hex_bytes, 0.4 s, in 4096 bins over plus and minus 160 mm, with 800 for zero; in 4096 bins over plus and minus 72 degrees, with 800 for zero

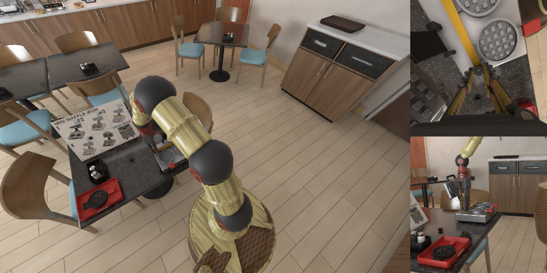R -325 866 526, -1 100 0, 20 1 -98, 25. Camera 1732, 0 81 59, 100 -1 0

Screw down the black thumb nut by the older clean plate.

7FD802801802801D4FDF1
